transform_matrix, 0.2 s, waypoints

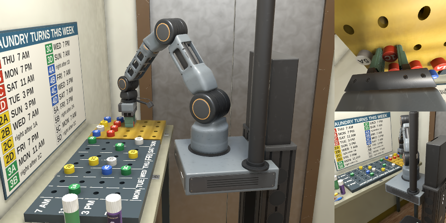R 357 -313 37, 0 0 -100, 19 98 0, 32. Base. Camera 328 1158 540, -9 -95 -29, -99 10 -2
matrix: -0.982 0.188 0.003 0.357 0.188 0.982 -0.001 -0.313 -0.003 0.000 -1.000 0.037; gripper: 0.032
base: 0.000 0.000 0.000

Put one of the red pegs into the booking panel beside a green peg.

matrix: -0.982 0.191 0.000 0.358 0.191 0.982 0.003 -0.312 0.001 0.003 -1.000 0.064; gripper: 0.023
base: 0.000 0.000 0.001
